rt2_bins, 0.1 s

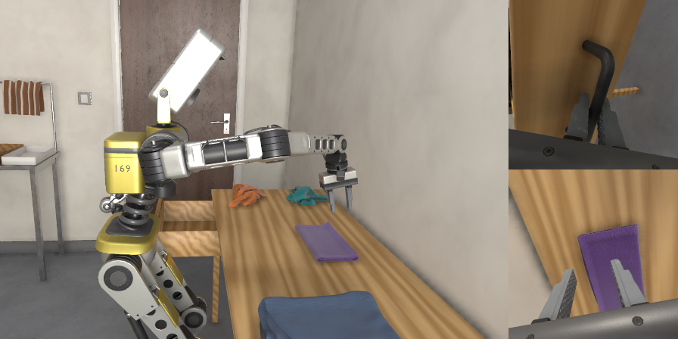R 611 -78 961, 21 1 -98, -98 -3 -21, 45. L -73 442 667, 82 10 -57, -57 -3 -82, 12. Base. Camera 167 -1209 1363, 13 96 -24, 99 -12 5

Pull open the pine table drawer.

0 128 128 128 128 128 128 151 126 128 128 128 128 128 255 128 128 128
